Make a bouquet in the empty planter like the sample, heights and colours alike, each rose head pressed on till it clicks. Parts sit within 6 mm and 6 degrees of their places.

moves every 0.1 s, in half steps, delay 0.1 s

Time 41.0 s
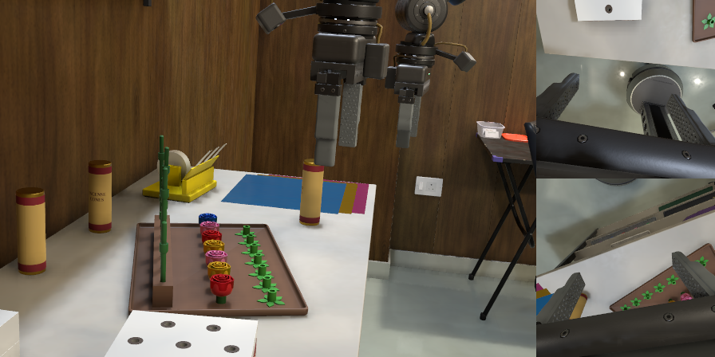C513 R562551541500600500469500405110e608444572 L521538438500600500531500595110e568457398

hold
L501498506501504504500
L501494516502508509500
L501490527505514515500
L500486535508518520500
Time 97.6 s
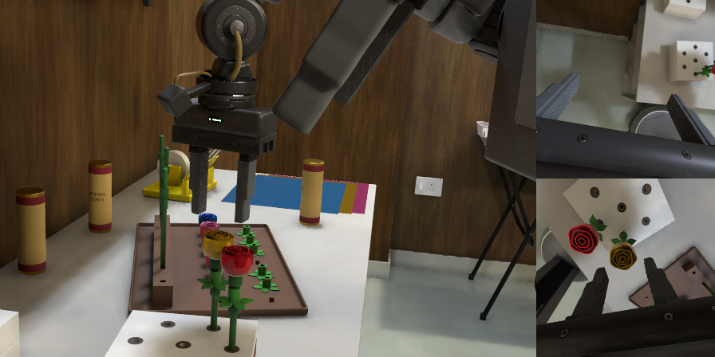C513 R489559447499600501409498541046e500465505 L507513347452587513527500596110e592448304

R506516611500504498480
R507522615500504500500e504508607
R507524615500504500500e511510606
R507524613500504500500e517514607
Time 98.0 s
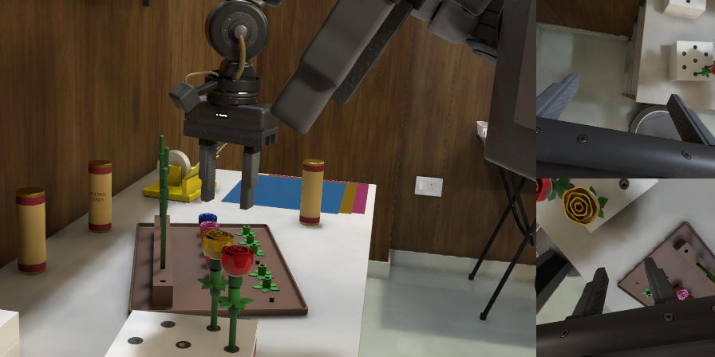C513 R490562469499600501410499543039e501467526 L506513347452587513527500596110e592448304

R507528613500504500500e521520604
R505530615500504500500
R505530615500504498500
R506530611500504498500
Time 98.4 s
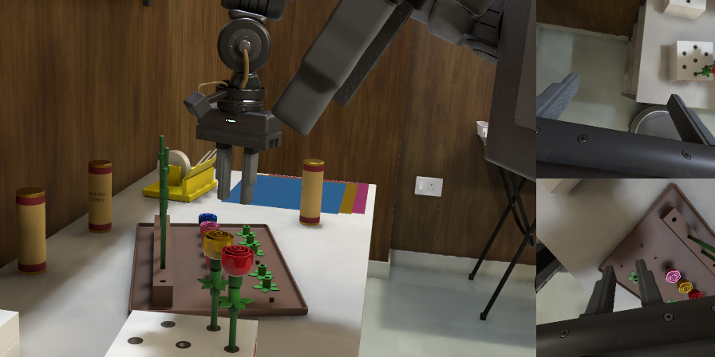C513 R491568492499600500411499546026e506472547 L506513347452587513527500596110e592448304

R508532611500504500500
R506532611500504500500
R505534613500504500500e555548596
R506534611502504500500
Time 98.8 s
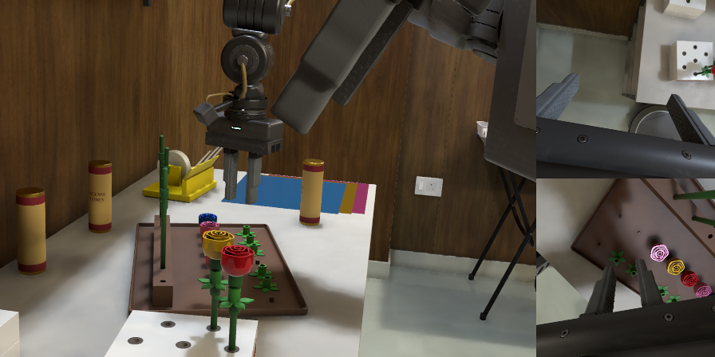C513 R493574515500600500412500548026e517480567 L506513347452587513527500596110e592448304

R508536611502504500500
R506536609500504500500
R506538611500504500500
R506540611500504500500
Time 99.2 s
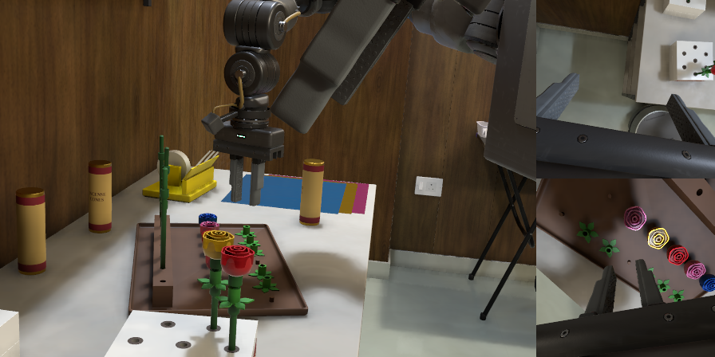C513 R495582537500600500414500551026e530488582 L506513347452587513527500596110e592448304

R506540609500504500500
R505542603500504500500e559544544
R504544596502504500500e549542534
R506544578e534532523
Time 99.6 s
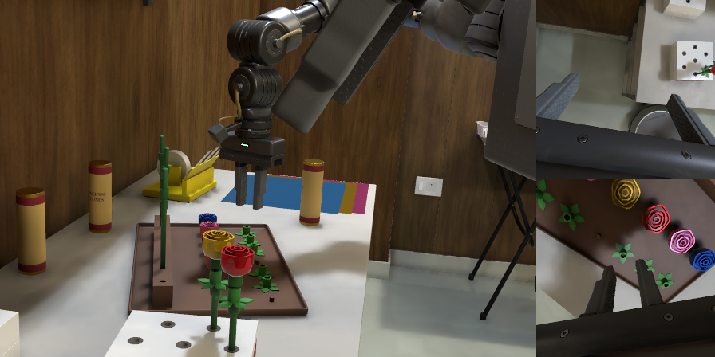C513 R496590559500600499415501553026e542497591 L507513347452587513527500596110e592448304

R502540555502502500500e518522514
R501536527e505520505
R500534510
R500520500
